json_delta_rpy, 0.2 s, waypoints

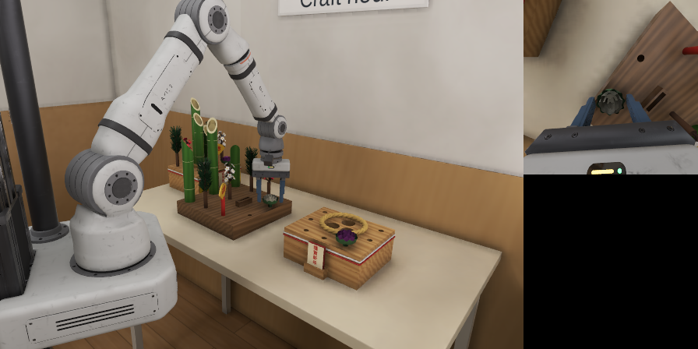R 519 239 73, -1 -1 -100, -91 41 1, 57. Base. Camera 70 -748 507, 37 87 -31, 92 -39 1

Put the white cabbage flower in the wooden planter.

{"arm": {"position": {"x": -0.4, "y": -0.1, "z": -9.0}, "rotation": {"roll": 0.0, "pitch": -0.1, "yaw": 0.0}}, "base": {"forward": 0.1, "left": 0.0, "turn_left": 0.0}}
